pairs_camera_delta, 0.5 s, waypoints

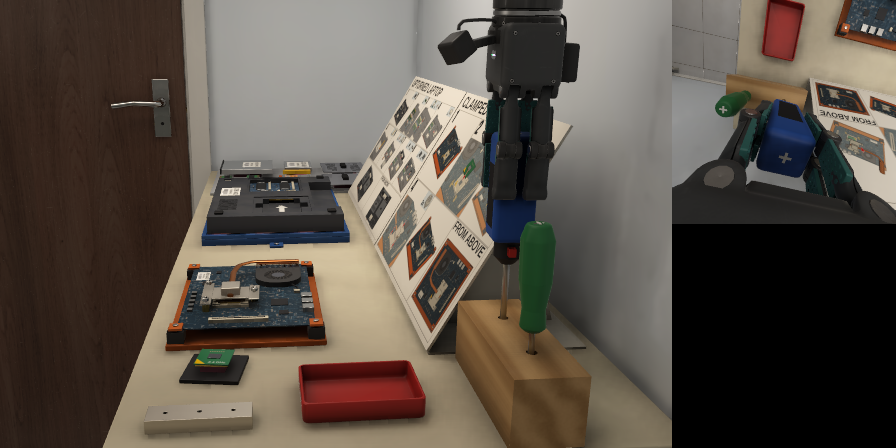R 178 -49 721, -1 96 27, 0 -27 96, 42. Base. Camera 365, 0 -97 -26

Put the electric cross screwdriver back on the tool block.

position x=+0 y=+35 z=+9 rotation rx=-0.2 ry=-0.1 rz=+0.2 grip=-6
